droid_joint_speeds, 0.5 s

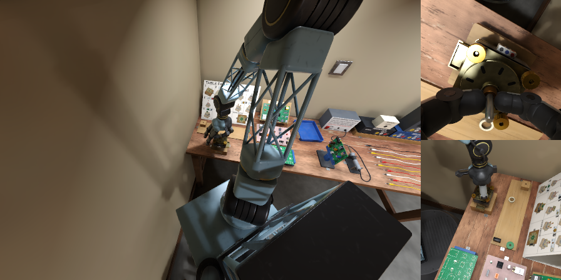R joints 47 20 28 135 -20 28 -77, 467 -167 124, 0 0 -100, 28 96 0, 7, tips 0 -17 158, 30 94 176, 0 14 160, -30 95 176. Torso joints 472. Base. Camera 4 167 835, 53 -29 -80, -49 -87 0

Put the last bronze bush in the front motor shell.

[-0.03, 0.04, -0.03, 0.00, -0.04, -0.03, 0.04, 1.00, 0.000, 0.000, 0.000, 0.000, 0.000, 0.000, 0.000, 0.000, 0.000, 0.000, 0.000, 0.000, -0.001, 0.000, 0.000, 0.000]
